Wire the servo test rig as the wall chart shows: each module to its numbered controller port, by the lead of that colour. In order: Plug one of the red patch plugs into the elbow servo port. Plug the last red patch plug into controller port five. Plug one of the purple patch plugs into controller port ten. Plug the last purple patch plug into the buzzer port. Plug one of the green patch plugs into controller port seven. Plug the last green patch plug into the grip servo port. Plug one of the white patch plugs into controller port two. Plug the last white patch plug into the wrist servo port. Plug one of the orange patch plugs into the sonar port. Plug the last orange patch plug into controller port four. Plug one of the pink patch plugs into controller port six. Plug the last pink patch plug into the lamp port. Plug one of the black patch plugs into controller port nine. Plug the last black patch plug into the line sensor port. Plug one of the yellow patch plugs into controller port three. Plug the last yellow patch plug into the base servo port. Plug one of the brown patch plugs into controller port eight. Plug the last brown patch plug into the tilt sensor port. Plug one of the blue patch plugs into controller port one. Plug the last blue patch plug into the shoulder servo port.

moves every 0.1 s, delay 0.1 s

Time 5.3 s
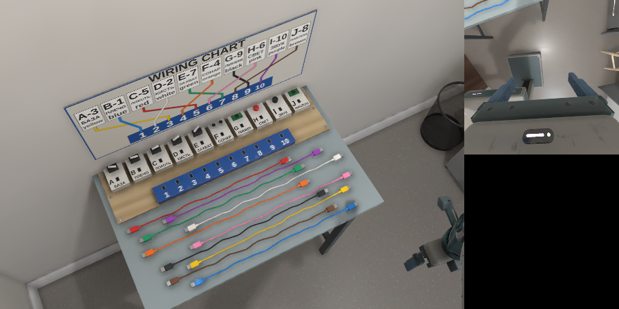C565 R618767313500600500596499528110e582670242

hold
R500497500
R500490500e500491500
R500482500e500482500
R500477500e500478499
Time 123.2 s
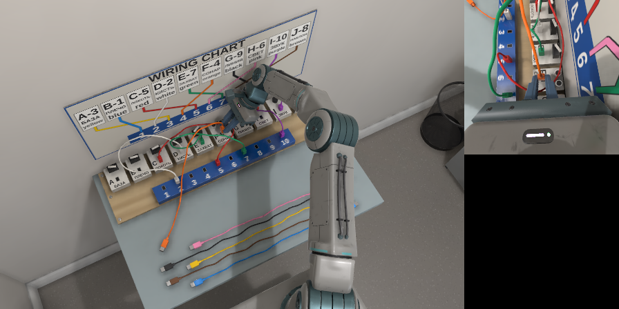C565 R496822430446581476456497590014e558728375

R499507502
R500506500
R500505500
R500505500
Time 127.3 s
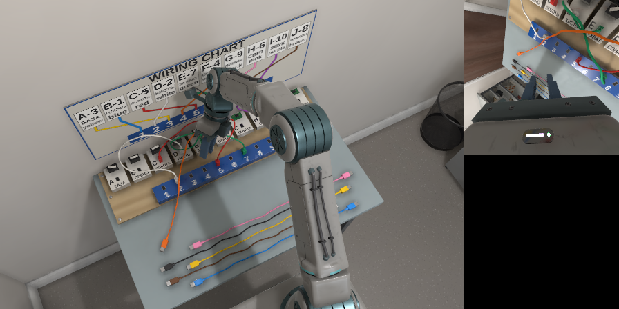C565 R480790385480587454554549569022e529687351

R468499446485520483500
R467499446485520483500
R468504447485520484500
R469512449485521484500
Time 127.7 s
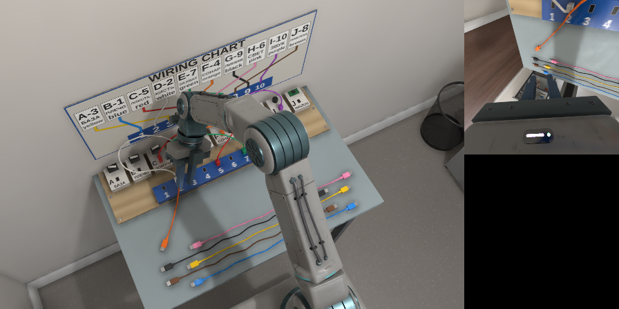C565 R466789362485579441582543538022e518687346

R473524456485521483500
R479538465485520483500
R484550475485520484500
R489556484486521484500
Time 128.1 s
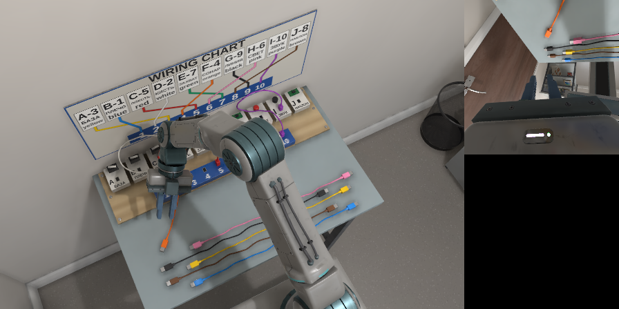C565 R455802344484568429597525502022e507698349

R494553490487520485500
R497546494488517487500
R498535497492512491500
R499526499
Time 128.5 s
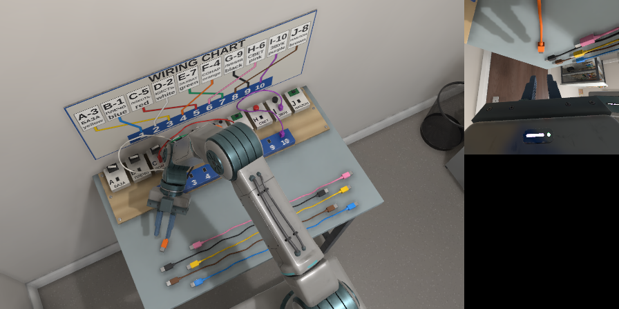C565 R453824340477558422596502474022e502716357

R500515500500501499500
R500506500
R500501501500500500500
R500500500
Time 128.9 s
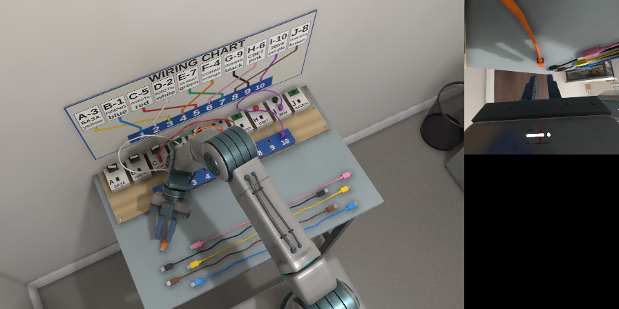C565 R452829340477557421596499471022e501720358

hold
hold
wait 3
R501509500
R501518499
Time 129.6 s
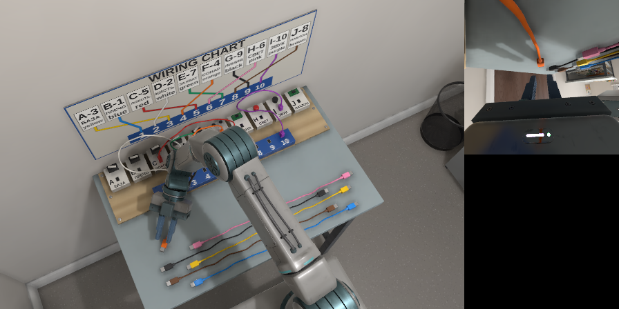C565 R452830340477557421596500471022e501721358

R500520499
R500515500
R500508500
hold
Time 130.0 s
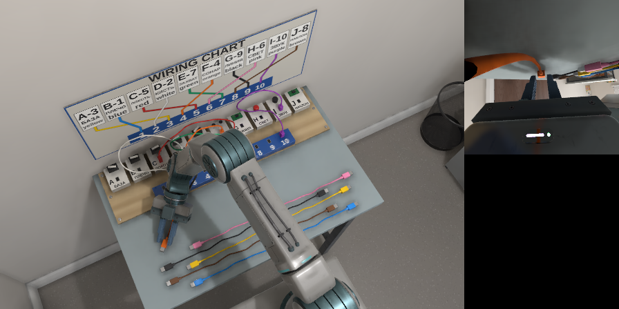C565 R452837340477557421596499471022e500727359

R500500500
hold
R500500500500500500478
hold
hold
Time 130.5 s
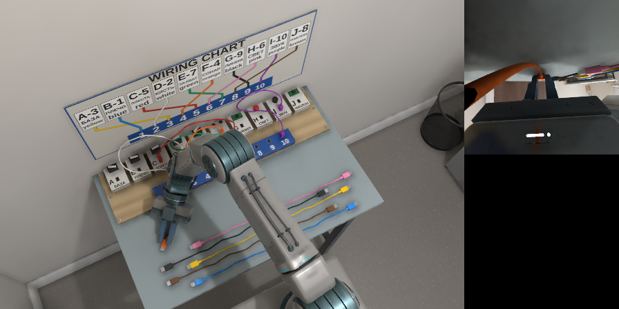C565 R452837340477557421596500471014e500727359

hold
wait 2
R500489500
R500477500501500500500
R501466502506503496500
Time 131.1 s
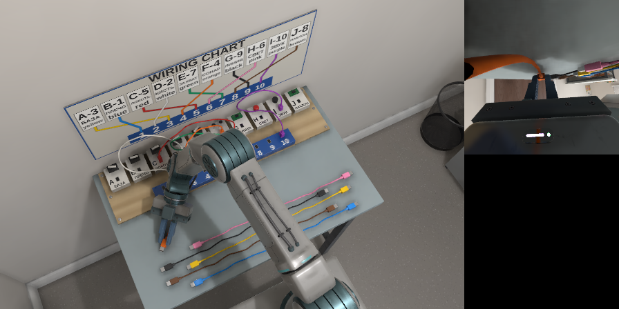C565 R452833340476558422596500471014e501722358

R502459504512506491500
R502452505516507487500e497434458
R503447506517508485500
R503445508517508485500
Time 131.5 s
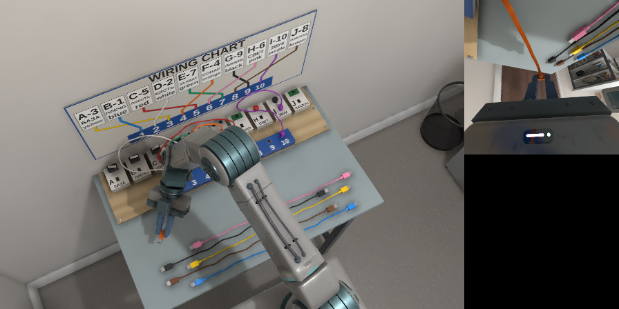C565 R453813342480576438591491460014e501696342

R505445512517508485500
R509449520518508485500
R513454530518509485500
R518466542518509485500
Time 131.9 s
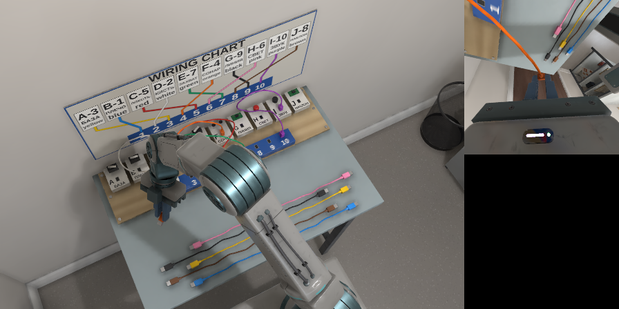C565 R457791350492592462582485445014e504678323

R523479552518508485500
R525491557517508485500
R526499559518509484500
R527505559518509484500
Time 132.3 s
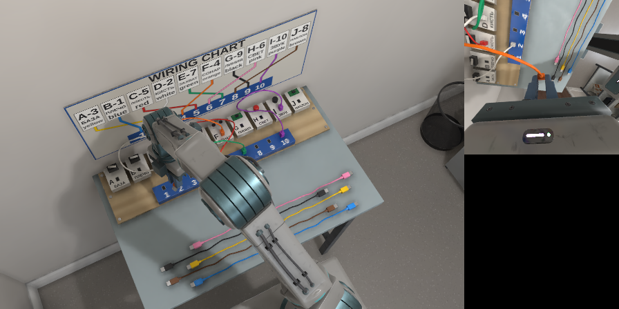C565 R467785373510599487570484431014e501678320

R526511557518508485500
R523525549518508485500
R519539538519508484500
R512550523519508484500
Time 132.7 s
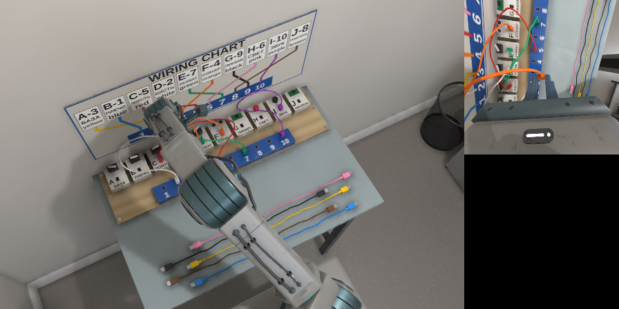C565 R477794394531594509557489419014e489689322

R507554511518508485500
R504552504516507487500
R503546502513506489500
R502536501508503493500
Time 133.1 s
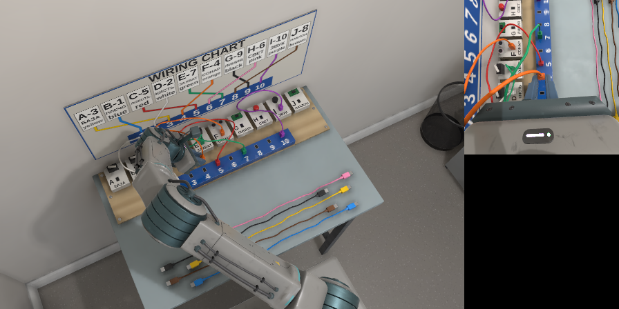C565 R479815397551583525546499411014e472711318

R501525501
R501513500
hold
hold
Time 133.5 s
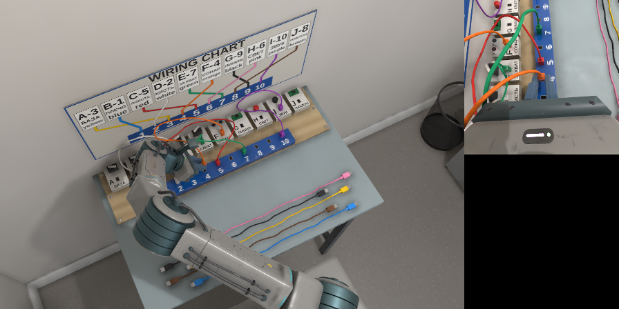C565 R479822397553581527546500411014e469717318

hold
R501500500
hold
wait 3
R500503500500501501500
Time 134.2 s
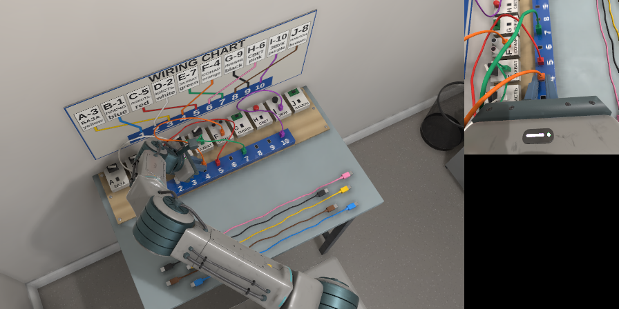C565 R479822397553581527546500411014e469717318

R500505500500502502500
R500506500
R500506500
R500506500
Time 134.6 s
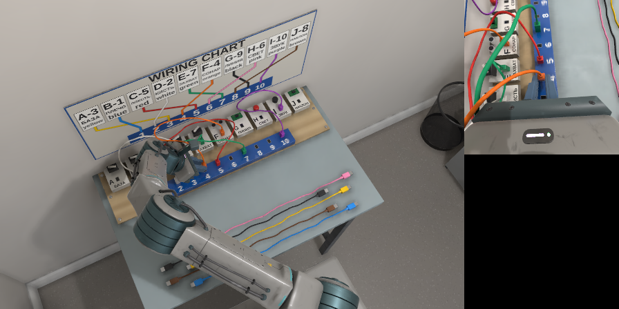C565 R479824397552582526544500410014e469718319

R500505500
R500506500
R500507500
R500508501
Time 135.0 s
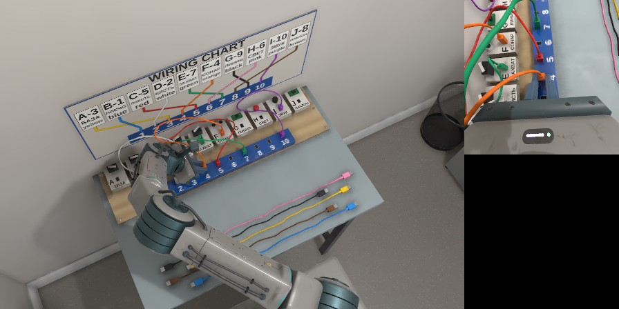C565 R479827397552581526544501410014e469720319

R500510500
R500511500
R500513500
hold
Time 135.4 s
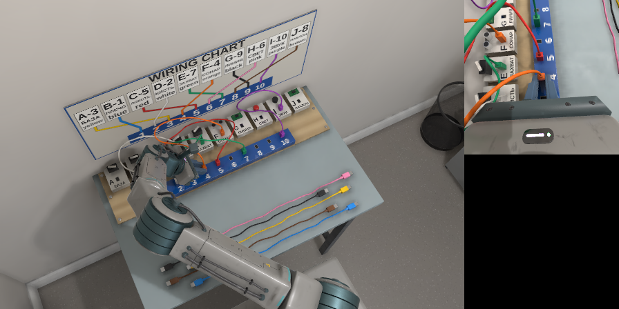C565 R479829397553581527544501410014e468723319

hold
R500503500
R500499500
R500498500
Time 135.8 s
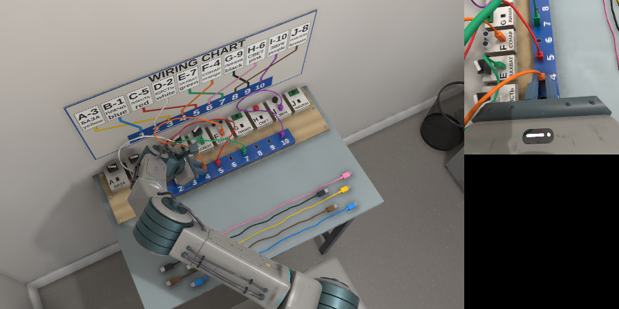C565 R479829397552581526544500410014e468722319

hold
hold
R500500500
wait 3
R500500500500500500510
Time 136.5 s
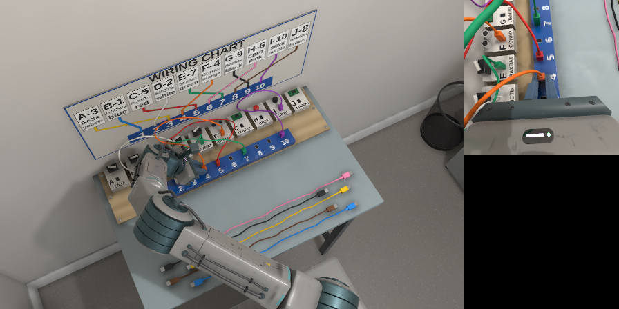C565 R479829397552582526544500410014e468722320

R500500500500500500508
hold
hold
R499497499
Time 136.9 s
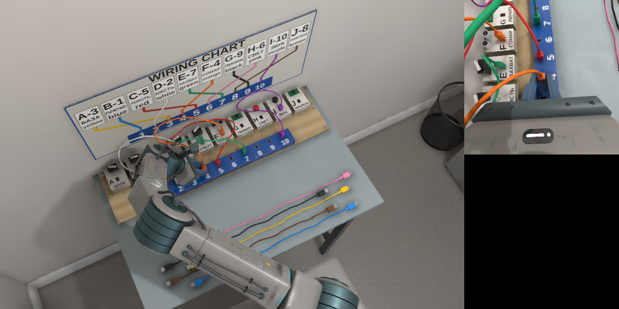C565 R479829397552582526545500410022e468722320

R496492497
R493485493
R490479488
R489475483
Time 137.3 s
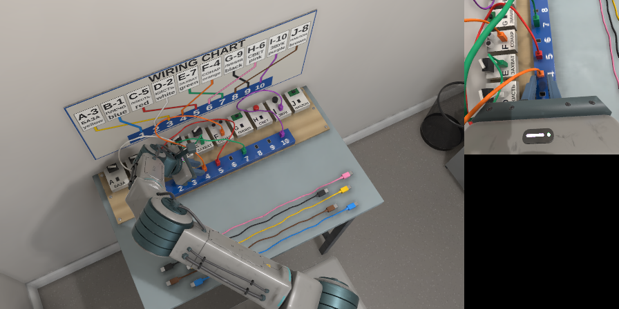C565 R476823394552582526544501410022e468717316

R492473475
R499473467
R507477463
R511483463
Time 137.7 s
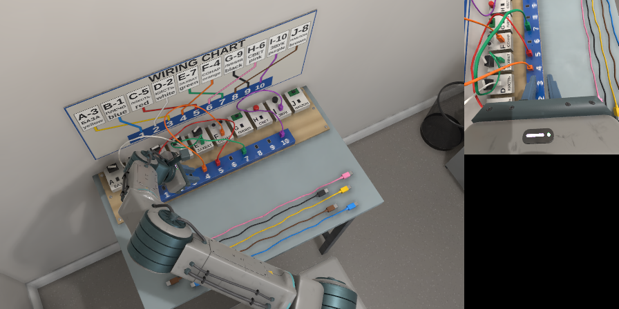C565 R475812381551582526545501411022e470706304

R512488466
R510492470495500501500
R508497472485501504500
R506502473476503507500
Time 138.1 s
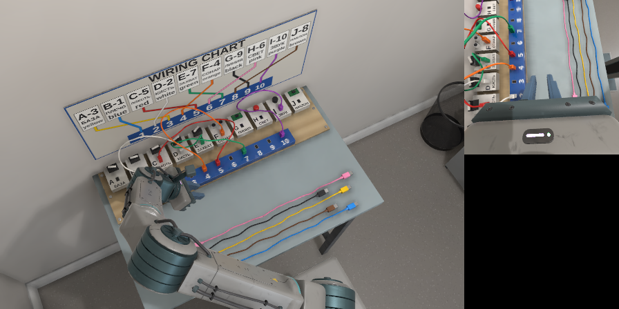C565 R479809367549585519545494411022e475696300

R504503473471504510500
R502502472469506512500
R501501472471508513500
R501502473474510514500
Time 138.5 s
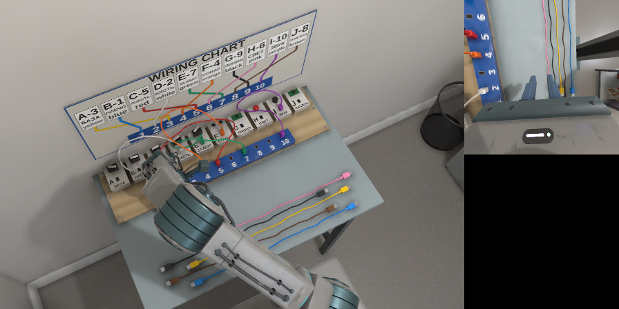C565 R481810355535591478541464416022e486689317

R500505473477511515500
R499507475481512517500
R499509478486512519500
R498511481490512521500
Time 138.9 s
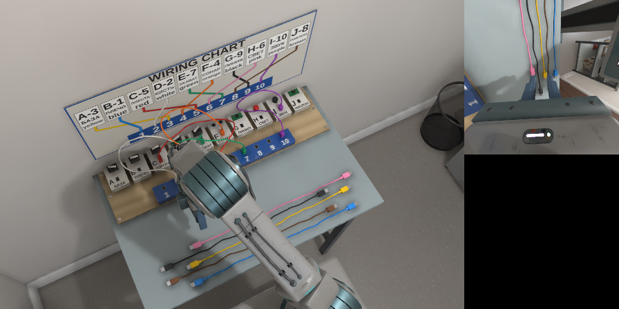C565 R481813345507586450539451422022e497688330

R497514485494512523500
R496517489498512525500
R496518493502511527500
R495519496505509529500
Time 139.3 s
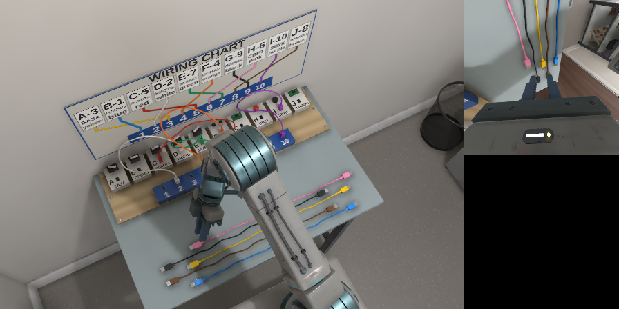C565 R479819339469580448542463417022e512689344

R494519499508508531500
R494518501509506531500
R496514503509504529500e554543542
R496511503508502523500e539539530
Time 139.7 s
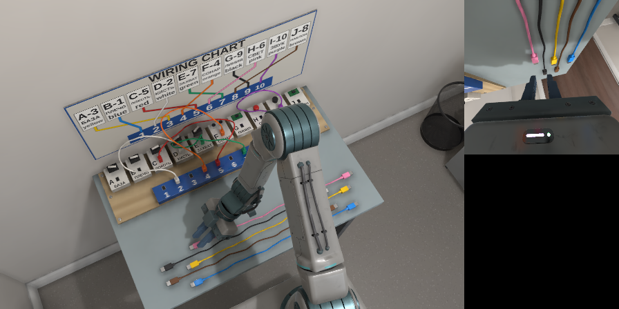C565 R477826339433563461545492411022e535703364

R498509502504501512500
R499506501
R500503500
R500501500
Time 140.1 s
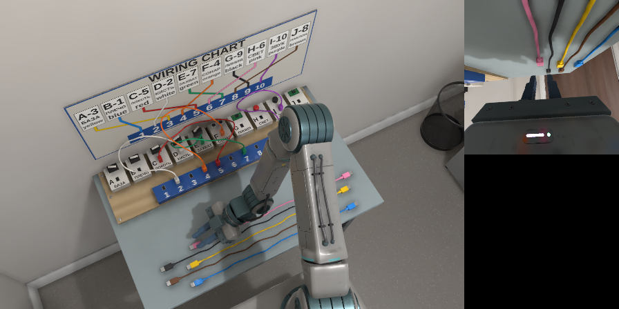C565 R476829339427557463545500410022e540710368

hold
hold
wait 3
R500510500
R500519501
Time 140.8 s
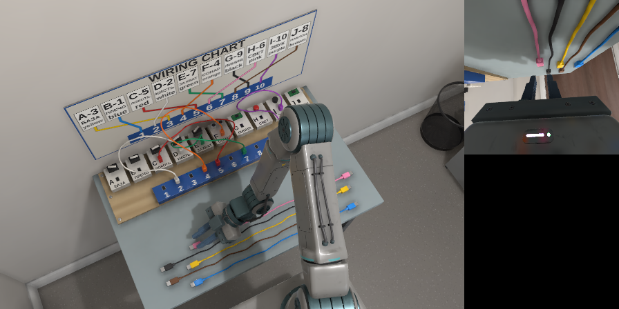C565 R476830339427557464544500410022e540712369

R500520501
R500515500
R500508499501501500500
R500503500
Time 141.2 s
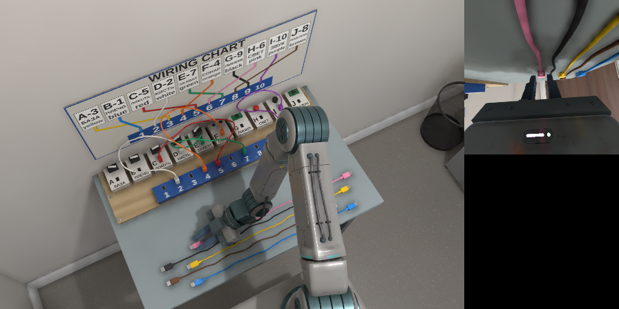C565 R476837340427557464544500410022e540718371

hold
hold
R500500500500500500478
hold
